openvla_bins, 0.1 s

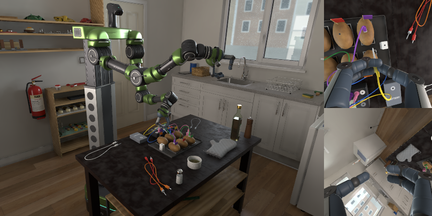R 326 -178 1086, 66 58 48, -75 57 34, 34, tips 0 -26 129, 12 24 131, -12 25 131. L 9 150 1564, 1 100 7, -86 5 -52, 0, tips 0 7 129, 12 -1 127, -12 -13 131. Base. Camera 1549, 2 -95 -32

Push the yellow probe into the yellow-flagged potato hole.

128 128 128 128 128 128 68 128 128 128 128 128 128 128 128 128 134 125 135 135 118 135 0 128 128 128 128 128 128 128 128 128 128 128 128
